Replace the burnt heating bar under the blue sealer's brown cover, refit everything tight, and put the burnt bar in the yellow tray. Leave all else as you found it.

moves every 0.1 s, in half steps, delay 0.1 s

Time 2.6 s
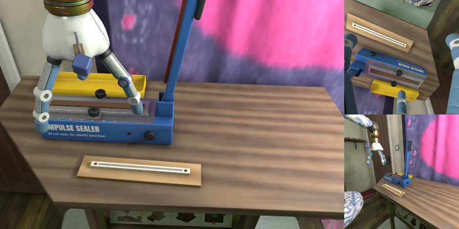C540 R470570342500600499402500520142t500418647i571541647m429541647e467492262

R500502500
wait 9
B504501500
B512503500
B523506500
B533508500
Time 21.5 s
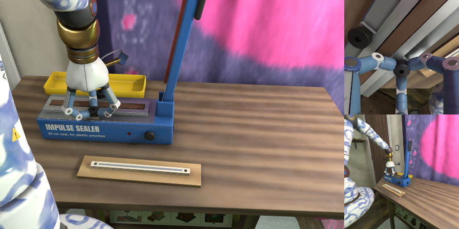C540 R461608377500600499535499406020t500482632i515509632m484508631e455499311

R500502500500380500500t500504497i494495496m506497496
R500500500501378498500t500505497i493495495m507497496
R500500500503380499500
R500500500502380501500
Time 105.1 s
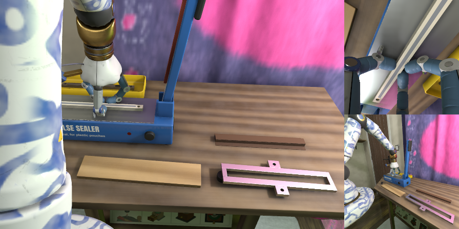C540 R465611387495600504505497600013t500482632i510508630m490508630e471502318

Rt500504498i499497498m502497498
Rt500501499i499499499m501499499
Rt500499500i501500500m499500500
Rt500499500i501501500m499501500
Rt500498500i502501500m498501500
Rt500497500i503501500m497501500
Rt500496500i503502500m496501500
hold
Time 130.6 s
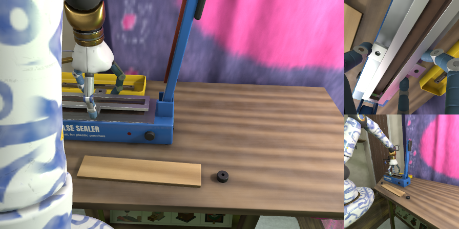C540 R462605387499600499504501600075t500443646i532524646m469524646e471501318

R500508500
R500514500
R500516500i495487497m504487498
R500514500
R501510498
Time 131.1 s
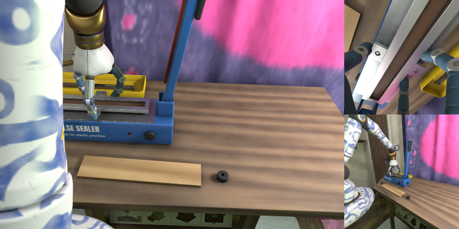C540 R462607388499600499504501600075t500442646i532524646m468524646e472502319

hold
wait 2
R500504500t500510500i497495499m503495499
Rt500501500i499500500m500500501
Rt500499500i501500501m499500501
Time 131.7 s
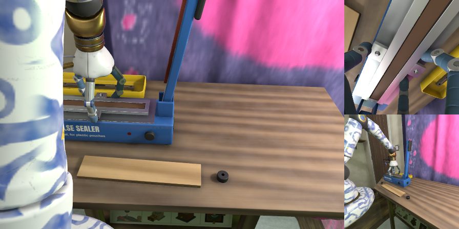C540 R462608387499600500504500600076t500441646i532524646m469524645e471502319

Rt500499500i502500501m498501501
Rt500499500i503501501m497501501
Rt500498500m496502501
Rt500493500i516506501m483507501
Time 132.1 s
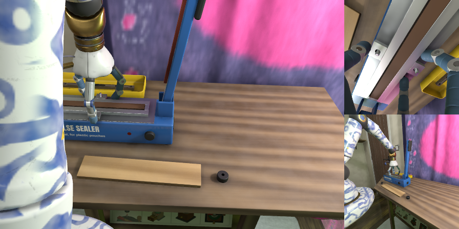C540 R462607387499600500504500600079t500439646i533525646m468524646e472502319

Rt500490500i525510500m473511500
Rt500494500i527510498m471511498
Rt500500501i519506497m476508497
Rt500504500i503500499m485504497
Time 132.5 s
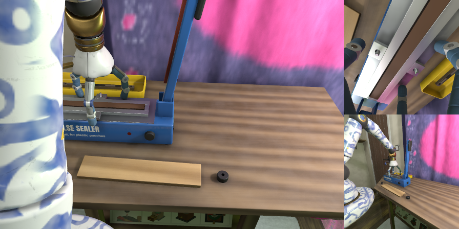C540 R462608387499600499504501600124t500431646i561535646m439535645e471502319

Rt500505500i495497501m501499500
R501488498t500504500m509496502
R502466497i496498501m510496502
R510458476500488500500t500505500i495498500m507497501
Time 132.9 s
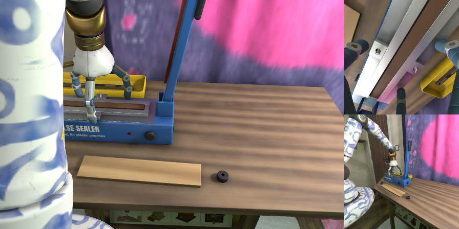C540 R462605387499600499504501600114t500436647i556532647m442533646e471501317

R524472442501468498500t500507500i491495500m509496501
R540488414501452498500t500507500i489494500m512494500
R548500405500446500500t500506500i489494500m511494500
R555508409498446499500t500506500i489494500m510494500
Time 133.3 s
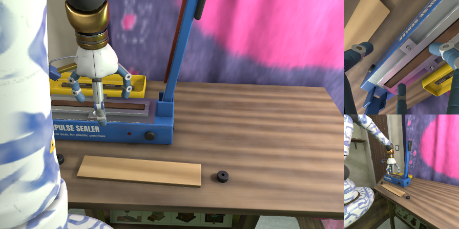C540 R469600372499600501475499597092t500444647i545526647m454527646e471495302

R561512415498446499500t500506500i489494495m511494497
R569516420498446499500t500506500i490494492m511494494
R578522428498446499500t500507500i489494487m510494490
R585526441499448497500t500510495i490494490m511493489
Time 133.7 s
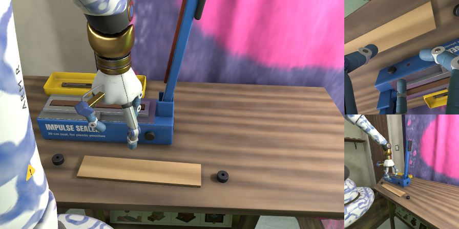C540 R483603356499600501440499580065t500452647i531518638m467519640e470493291

R591528450499446497500t500512491i492495494m510494492
R595530459499448497500t500511488i497498498m503498496
R599530471497448498500t500512491i498499500m502499499
R603530481497446498500t500509495m502499500
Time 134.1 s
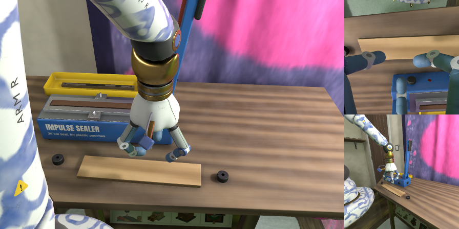C540 R502609347499600500415499552044t500468634i524514632m475515633e475493292

R604530490499446497500t500503502i498499499m503498499
R606530499500448496500t500497504i494496497m507496497
R603528508499448497500t500495501i499500500m501500500
R593526512499454497500t500501497
